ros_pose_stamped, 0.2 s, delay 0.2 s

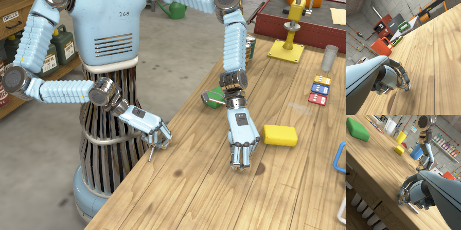R 507 -9 19, -1 0 -100, 61 79 -1, 5, tips 16 80 125, 26 102 127, 7 103 126, -10 65 58, -22 63 51. L 708 172 46, -5 1 -100, -97 25 5, 5, tips 16 -78 126, 26 -98 128, 6 -100 127, -9 -64 58, -22 -63 51. Camera 1307 -371 806, -70 37 -61, 44 90 4
right_pose: {position: {x: 0.5065, y: -0.0088, z: 0.0193}, orientation: {x: -0.323, y: -0.946, z: 0.003, w: 0.002}}
right_gripper: {position: 0.0055}
right_thumb: {thumb_x: 0.0162, thumb_y: 0.0802, thumb_z: 0.1255}
right_index: {index_x: 0.0255, index_y: 0.1018, index_z: 0.1268}
right_middle: {middle_x: 0.0069, middle_y: 0.1026, middle_z: 0.1262}
right_ring: {ring_x: -0.0095, ring_y: 0.0649, ring_z: 0.0578}
right_little: {little_x: -0.0216, little_y: 0.0629, little_z: 0.0506}
left_pose: {position: {x: 0.7077, y: 0.1722, z: 0.0456}, orientation: {x: 0.611, y: -0.791, z: -0.020, w: 0.019}}
left_gripper: {position: 0.0047}
left_thumb: {thumb_x: 0.0160, thumb_y: -0.0778, thumb_z: 0.1262}
left_index: {index_x: 0.0257, index_y: -0.0977, index_z: 0.1276}
left_middle: {middle_x: 0.0061, middle_y: -0.1003, middle_z: 0.1265}
left_ring: {ring_x: -0.0094, ring_y: -0.0638, ring_z: 0.0582}
left_little: {little_x: -0.0221, little_y: -0.0627, little_z: 0.0507}

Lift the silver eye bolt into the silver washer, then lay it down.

right_pose: {position: {x: 0.5111, y: -0.0030, z: 0.0197}, orientation: {x: -0.323, y: -0.946, z: 0.016, w: 0.007}}
right_gripper: {position: 0.0020}
right_thumb: {thumb_x: 0.0162, thumb_y: 0.0822, thumb_z: 0.1245}
right_index: {index_x: 0.0255, index_y: 0.0998, index_z: 0.1268}
right_middle: {middle_x: 0.0069, middle_y: 0.1016, middle_z: 0.1262}
right_ring: {ring_x: -0.0098, ring_y: 0.0654, ring_z: 0.0577}
right_little: {little_x: -0.0208, little_y: 0.0628, little_z: 0.0504}
left_pose: {position: {x: 0.7077, y: 0.1721, z: 0.0456}, orientation: {x: 0.611, y: -0.791, z: -0.020, w: 0.019}}
left_gripper: {position: 0.0000}
left_thumb: {thumb_x: 0.0167, thumb_y: -0.0829, thumb_z: 0.1247}
left_index: {index_x: 0.0246, index_y: -0.0931, index_z: 0.1262}
left_middle: {middle_x: 0.0066, middle_y: -0.0993, middle_z: 0.1266}
left_ring: {ring_x: -0.0098, ring_y: -0.0634, ring_z: 0.0589}
left_little: {little_x: -0.0216, little_y: -0.0627, little_z: 0.0504}
